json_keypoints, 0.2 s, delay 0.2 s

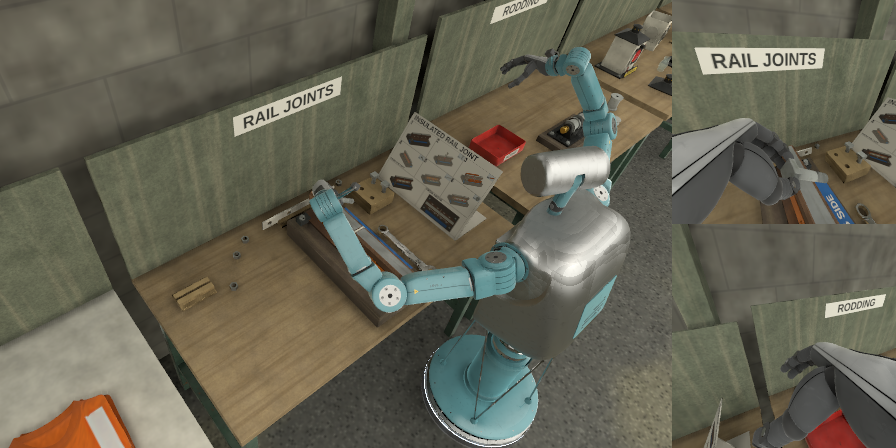R 549 -332 481, 45 54 -71, 77 -64 0, 83, tips 15 -2 124, 24 96 125, 6 96 125. L 571 407 301, 0 -64 -77, -100 1 -1, 21, tips 14 -30 124, 23 -65 125, 6 -66 125. Base. Camera -173 1143 1329, 48 -48 -74, -64 -76 8
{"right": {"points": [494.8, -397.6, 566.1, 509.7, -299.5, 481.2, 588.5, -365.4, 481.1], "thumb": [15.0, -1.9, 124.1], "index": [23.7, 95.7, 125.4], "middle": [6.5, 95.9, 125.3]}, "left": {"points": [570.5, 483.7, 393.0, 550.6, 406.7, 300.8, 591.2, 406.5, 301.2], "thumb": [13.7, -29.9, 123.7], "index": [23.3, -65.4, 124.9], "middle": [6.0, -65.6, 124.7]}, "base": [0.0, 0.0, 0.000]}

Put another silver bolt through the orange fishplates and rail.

{"right": {"points": [494.7, -397.5, 566.2, 509.6, -299.6, 481.1, 588.4, -365.6, 481.1], "thumb": [14.8, -1.7, 124.1], "middle": [6.4, 95.7, 125.5]}, "left": {"points": [507.3, 563.6, 324.1, 493.5, 470.0, 249.1, 519.4, 469.8, 249.1], "thumb": [15.1, -48.0, 117.8], "index": [22.2, -55.8, 122.1], "middle": [5.6, -56.5, 121.4]}, "base": [0.0, 0.2, 0.000]}
